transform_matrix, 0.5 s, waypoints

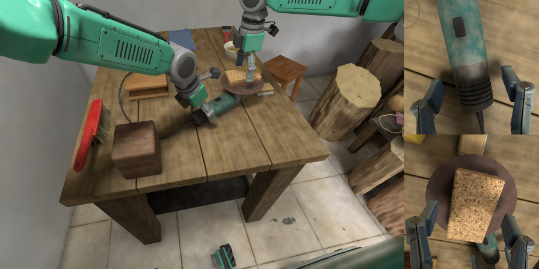R 626 -318 116, 0 -1 -100, -100 8 0, 86. L 551 -153 44, 16 -34 -93, -91 -42 0, 80. Camera 119 -26 467, 62 -18 -77, -28 -96 0
right matrix: -0.081 -0.997 0.002 0.626 -0.997 0.081 -0.005 -0.318 0.005 -0.003 -1.000 0.116; gripper: 0.086
left matrix: 0.389 -0.908 0.156 0.551 -0.842 -0.420 -0.339 -0.153 0.373 0.000 -0.928 0.044; gripper: 0.080

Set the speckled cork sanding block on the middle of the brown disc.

right matrix: -0.081 -0.997 0.002 0.626 -0.997 0.081 -0.005 -0.318 0.005 -0.003 -1.000 0.192
left matrix: 0.389 -0.908 0.154 0.544 -0.843 -0.419 -0.338 -0.138 0.371 0.002 -0.928 0.129
